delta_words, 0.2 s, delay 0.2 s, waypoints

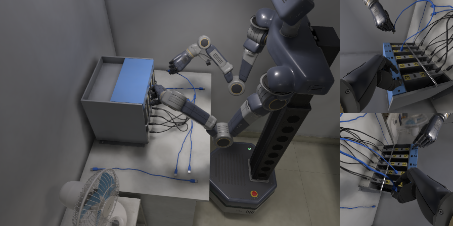R -8 963 1108, -62 72 31, -46 -2 -89, 2, tips 15 35 124, 16 59 125, 6 45 63, -10 43 56, -22 41 51. L -103 922 847, -70 70 15, -16 5 -99, 9, tips 15 -30 125, 15 -64 125, 7 -43 74, -10 -41 66, -21 -39 59. Base. Camera 1234, -1 77 64, 100 2 0

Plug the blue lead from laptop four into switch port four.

R left 25 up 13 near 33 ccw 9 close 2t502512497i501488496m500500500r500500500l501499501 L left 1 up 1 tipaway 0 open 1t500501500i500500500m500500500r500500499l500499500 B500500500
